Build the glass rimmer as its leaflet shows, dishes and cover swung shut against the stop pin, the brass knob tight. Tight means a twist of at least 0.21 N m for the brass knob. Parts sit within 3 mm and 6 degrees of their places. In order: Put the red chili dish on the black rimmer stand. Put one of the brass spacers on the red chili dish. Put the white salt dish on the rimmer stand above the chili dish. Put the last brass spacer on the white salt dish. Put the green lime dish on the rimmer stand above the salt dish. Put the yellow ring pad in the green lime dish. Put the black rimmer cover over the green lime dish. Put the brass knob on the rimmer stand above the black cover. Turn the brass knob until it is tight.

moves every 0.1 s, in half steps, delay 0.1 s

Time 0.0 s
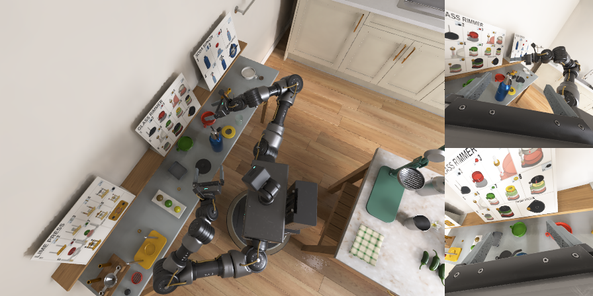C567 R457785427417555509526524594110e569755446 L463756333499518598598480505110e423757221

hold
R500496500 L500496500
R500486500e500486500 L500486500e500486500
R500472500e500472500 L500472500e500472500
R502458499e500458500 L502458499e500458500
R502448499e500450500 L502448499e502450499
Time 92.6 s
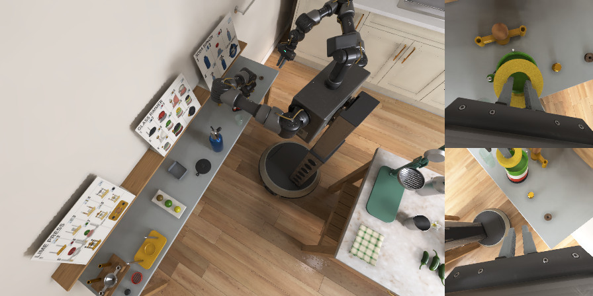C567 R568806523464590477447500585015e648728565 L506835489483594531587500548023e477741431

L485516514
L493534507
L498548501
L500550500
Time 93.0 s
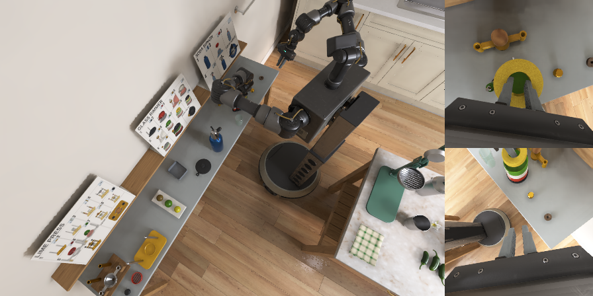C567 R568806523464590477447500585015e647728565 L502838492484594531588500548023e477744431

L502540499
L500526500
L502516499
L500508500
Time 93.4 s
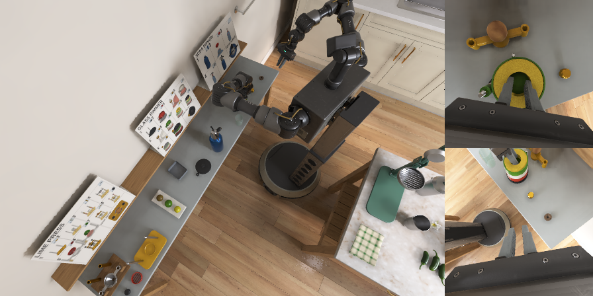C567 R568806523464590477447500585015e647728565 L502846492484594531588500548023e478751431

hold
hold
hold
L500484500
L500468500
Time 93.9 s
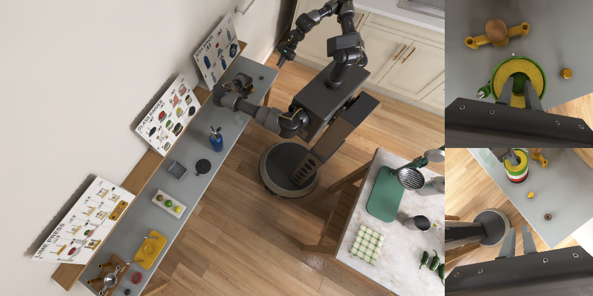C567 R568806523464590477447500585015e647728565 L503847492483594531588500548023e478751431

L500454500e498458501
L502452499e499458503
L500452500
L500460500
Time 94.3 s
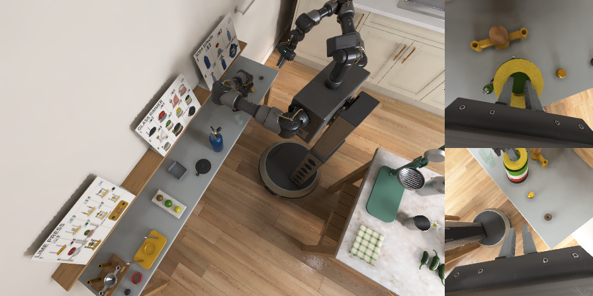C567 R568806523464590477447500585015e647728565 L502840492483594531588500548023e477745431

L500474500
hold
hold
hold
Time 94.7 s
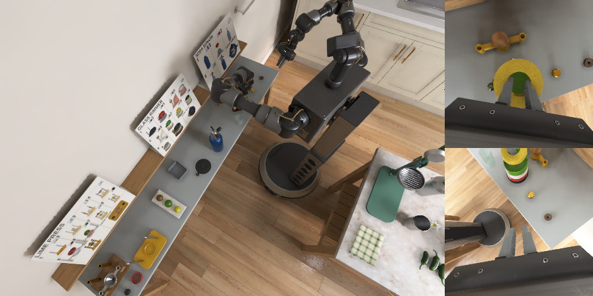C567 R568806523464590477447500585015e647728565 L503834492483594531588500548023e477741431

L512502485
L523504473
L522504474
hold
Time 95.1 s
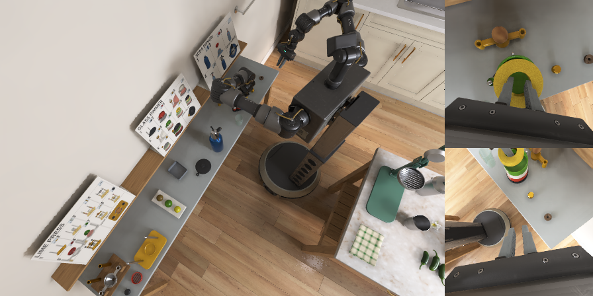C567 R568806523464590477447500585015e647728565 L505835489484594531588500548023e477741430

hold
hold
hold
L500500500
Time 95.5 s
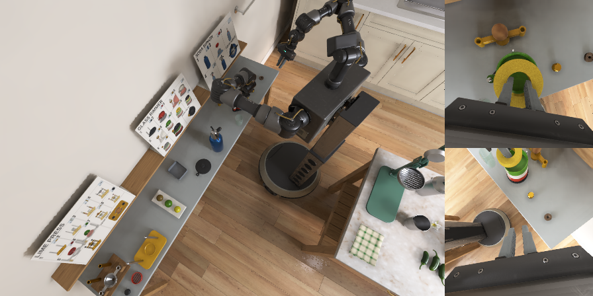C567 R568806523464590477447500585015e647728565 L506835488483594531588500548023e477741431

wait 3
L490500511
L482502521
L482510521
L487520513
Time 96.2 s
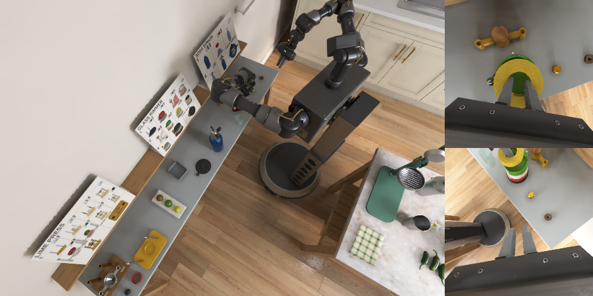C567 R568806523464590477447500585015e647728565 L504835490483594531588500548023e477742431

L494536506
L498548501
L500546500
L500536500
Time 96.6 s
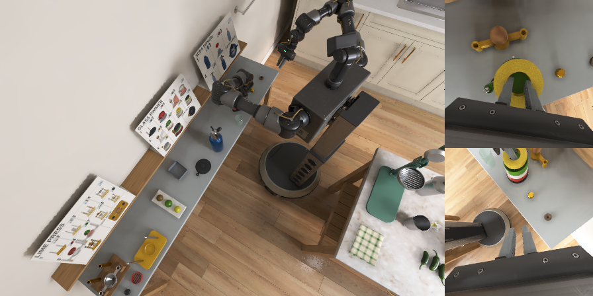C567 R568806523464590477447500585015e647728565 L503841492483594531588500548023e477747431

L500524500
L502518499
hold
hold
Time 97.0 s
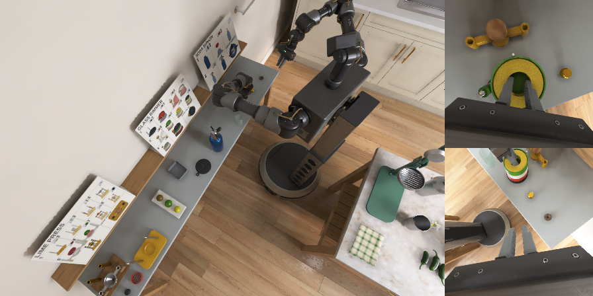C567 R568806523464590477447500585015e647728565 L503847492484594531588500548023e478751431

L499502498
hold
hold
L499502498500500500490
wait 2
